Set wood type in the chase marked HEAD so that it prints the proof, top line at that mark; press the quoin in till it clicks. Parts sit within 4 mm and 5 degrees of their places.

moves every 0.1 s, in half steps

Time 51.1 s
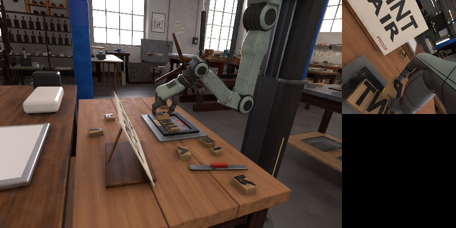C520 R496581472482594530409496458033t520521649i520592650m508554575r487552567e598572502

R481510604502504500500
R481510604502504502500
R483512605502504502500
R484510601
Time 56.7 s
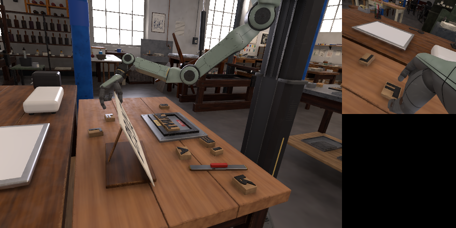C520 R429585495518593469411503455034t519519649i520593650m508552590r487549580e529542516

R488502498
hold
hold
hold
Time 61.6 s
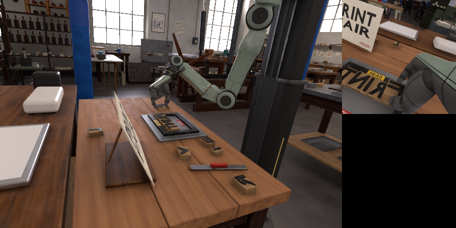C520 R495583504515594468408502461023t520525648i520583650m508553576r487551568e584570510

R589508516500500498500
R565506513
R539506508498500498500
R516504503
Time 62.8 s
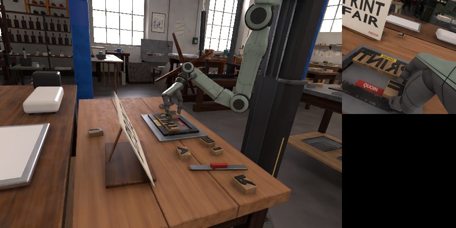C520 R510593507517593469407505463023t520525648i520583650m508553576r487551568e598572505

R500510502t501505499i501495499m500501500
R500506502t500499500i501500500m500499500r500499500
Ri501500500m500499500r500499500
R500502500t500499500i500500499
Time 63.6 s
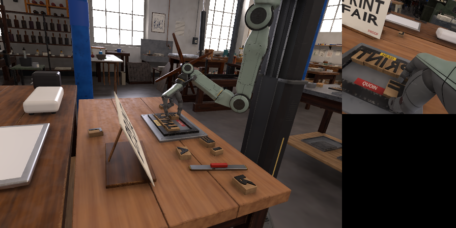C520 R510594507517594469407505463027t520523648i520586650m508553576r487550568e598572505

R502500500t499496500
R500488500
R500476500i500499500
R500466500t500502500i500501500m500499506r500499505
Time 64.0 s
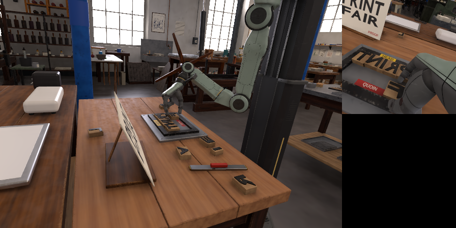C520 R510591507517594469407505463032t519519648i520588650m508553576r487550568e598572505

R499458496502498502500t500503500m500498508r500499506
R488452472513490508500t500503500m500500510r500499507
R478448446524482512500i500501500m499501507r500499507
R473452431530478517500m499501505
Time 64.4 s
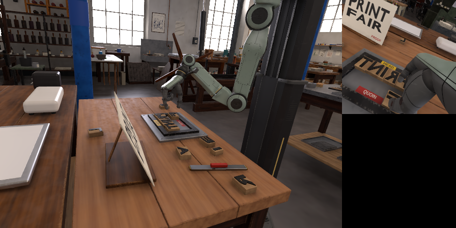C520 R508581501514597480410504457030t519522648i520589650m508552586r487549576e593571506

R473458429529478519500t500501500r500500503
R473460429529476521500m500500502r500500502
R473460427529476523500
R471460426528476525500
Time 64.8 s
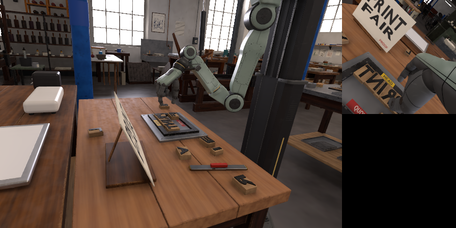C520 R501572487500600505419503442030t519522648i520590650m508552589r487548580e587571504

R470458422528474529500
R470458420527474531500
R477464431524478528500
R482472448517482521500
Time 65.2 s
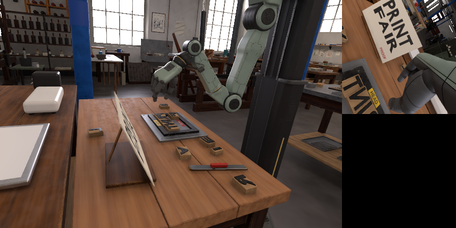C520 R493563471476594525430501428030t519522648i520590650m508552589r487548580e581570498

R489484470508490513500
R496494489503496507500
hold
hold
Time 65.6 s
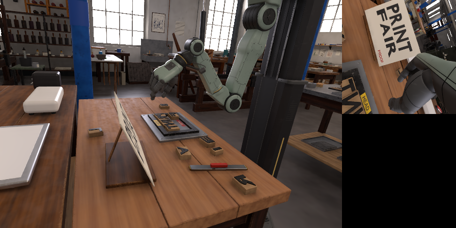C520 R492561467469591528434500425030t519522648i520590650m508552589r487548580e581570497

hold
hold
B496500500
B485500500
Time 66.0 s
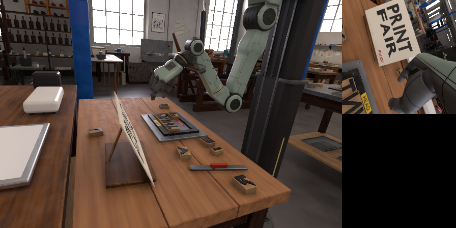C520 R492561467470591527434500425030t519522648i520590650m508552589r487548580e581570497

B471500500
B459500500
B453500500
B454500500
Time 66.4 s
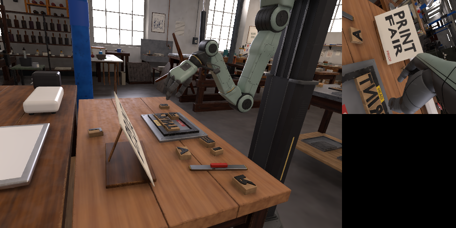C520 R511561473469591527434500425030t519522648i520590650m508552589r487548580e597570501

B459500500
B469500500
B483500500
R496502499
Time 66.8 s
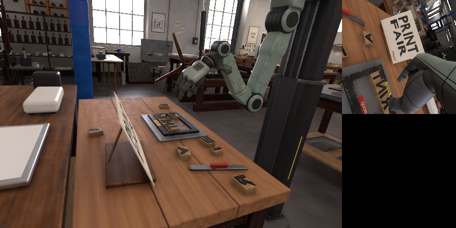C520 R522560476469591527434500425030t519522648i520590650m508552589r487548580e610570505

hold
hold
hold
hold
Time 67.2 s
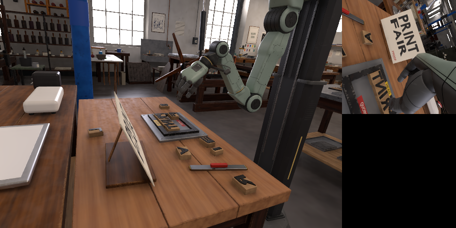C520 R521561475469591527434500425030t519522648i520590650m508552589r487548580e610570505

hold
hold
hold
R498506486497492495500t500496500i500504500
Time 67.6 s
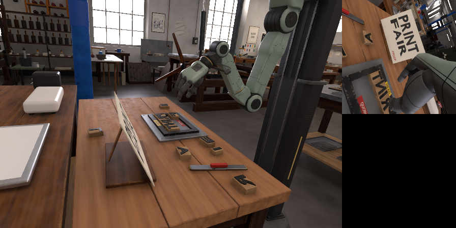C520 R521561475470591527434500425030t519522648i520590650m508552589r487548580e610570505

R499514467492482489500t500493500i500507500
R495524444485472481500t500490500i500510500
R490534425482462475500t500491500i499508500
R487536417482458471500i500505500
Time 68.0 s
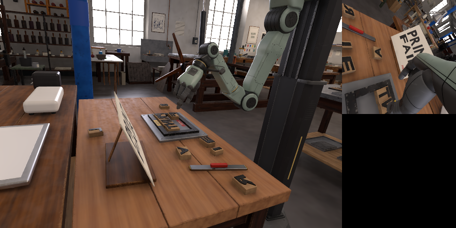C520 R520567461480597511454500411046t519512648i519601650m508552590r487548580e603568504

R490536413483456467500
R491534416487458468500
R490534421489462470500
R489532427492466472500
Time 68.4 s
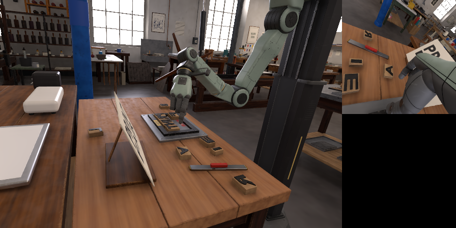C520 R519574444500600500480500402048t519510648i520602650m508552590r487548580e589562498

R490528436494468475500
R493526440496470477500
R493524444497474479500
R494520450499478482500
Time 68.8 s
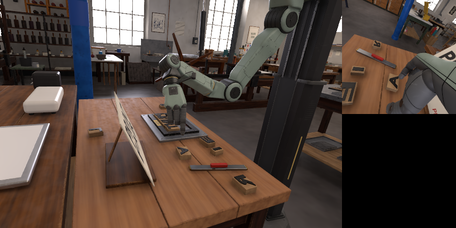C520 R517580431519598500503499400048t519510648i520602650m508552590r487548580e576554491

R495518455501480484500
R495518455501480484500
R495518457500480486500
R494516461500482488500
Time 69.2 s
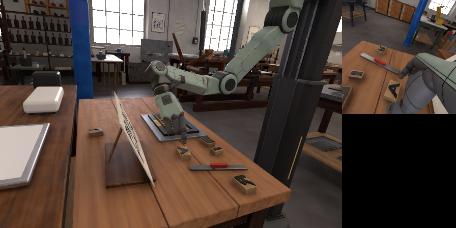C520 R517585420532595505521498402048t519510648i520602650m508552590r487548580e566544483

R497512469502486490500
R498506486501494494500
hold
hold
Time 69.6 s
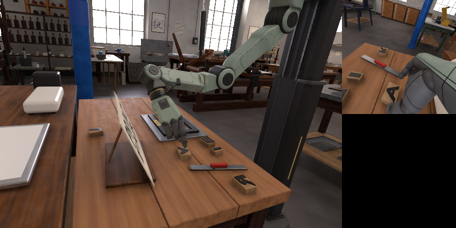C520 R516586417536593507525498403048t519510648i520602650m508552590r487548580e561537479

hold
R505512495
R510526489
R512534490
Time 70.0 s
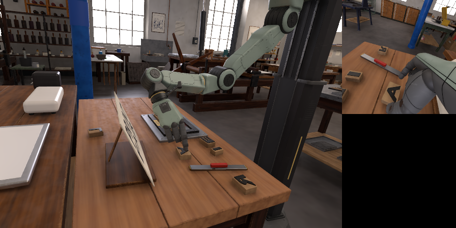C520 R518590415536593507525498403048t519510648i520602650m508552590r487548580e562538478

R511534492
R509530495500500502500
R508526501t500504500i500499500
R506518503t500507500i500496500
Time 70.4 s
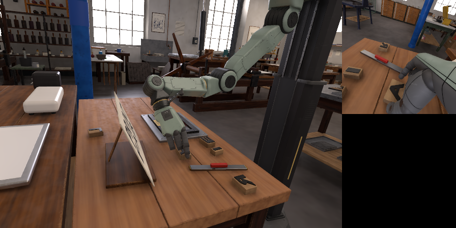C520 R520596415535593507525498403045t519512648i520601650m508552590r487548580e563539478

R504510501
R502504500t500505500i500496500
Rt500504500i500495500
Rt500504500
Rt500502500i500498500
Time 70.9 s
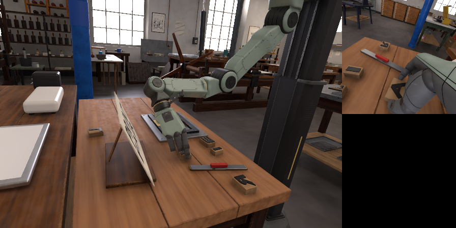C520 R520597415535593507525498403037t519518649i520596650m508552590r487548580e564540478

Rt501509499i501491499m500500497r500500497
Rt501516498i501484498m500500496r500500496
R500496500t501519497i502481497
R500480502t501520497i502480497m500500496r500500496
R501462506500506500500m500500496
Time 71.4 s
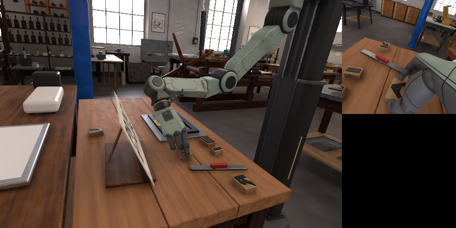C520 R520595415535593507525498403035t519519648i520595650m508552585r487548575e564540479

R500454514500518500500m500500496r500500497
R500452524500528500500t502520497m500500496r500501497
R499454530500534498500
R500466538500542498500m500500496r500501497
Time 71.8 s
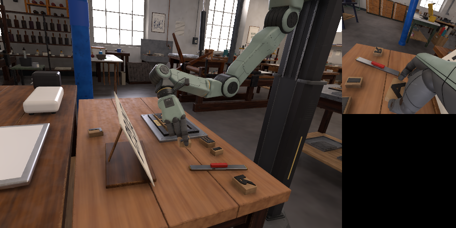C520 R520585419535594500506498400035t519519648i520595650m508552580r487549571e570548485

R501480543500548498500
R501488547500552498500m500501497r500501497
R500492549500556500500
R502496551500558500500
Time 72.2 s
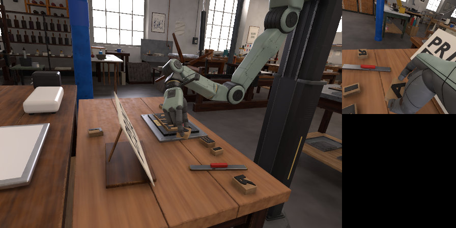C520 R520581429533593486466498406035t519519648i520595650m508553576r487550568e583559495

R502500551500558500500r500501499
R502500549500558500500
R502502549500558500500
R502502549500556500500
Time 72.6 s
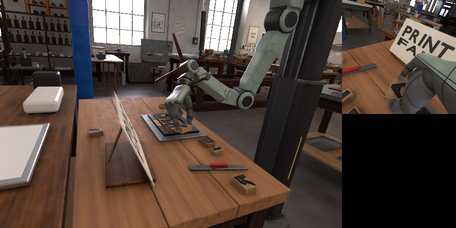C520 R520581440523593472428497431035t519519648i520595650m508553576r487551567e600567503

R502502549500556500500
R502504549500558500500
R504504549502558500500
R504504549502558500500
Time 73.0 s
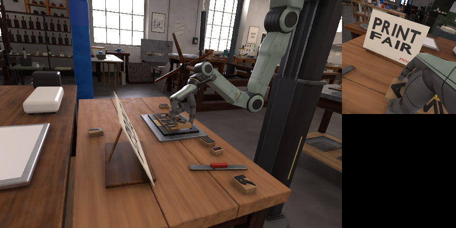C520 R520582451509593464405497468035t519519648i520595650m508553576r487551567e615571507

R502504549502558500500
R503506547502556498500
R503506547502558498500
R503506547502558500500
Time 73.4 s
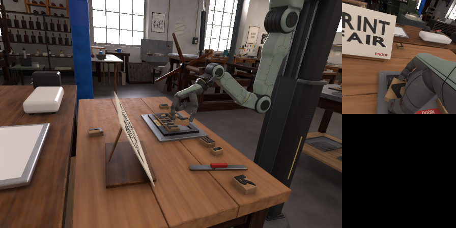C520 R520582462493593464401498513035t519519648i520595650m508553576r487551567e625572510

R503506547502558500500
R503506547502558498500
R501506545502558498500
R501508545502558498500
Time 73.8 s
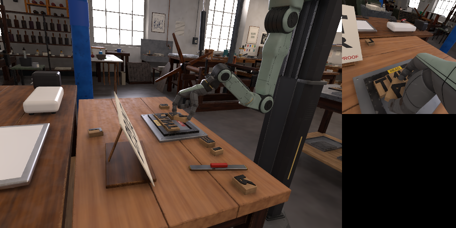C520 R520583473478593470416498554035t519519648i520595650m508553576r487551567e628572511

R501508545502558498500
R499506542502558498500
R500506540502556498500
R501506533502544498500
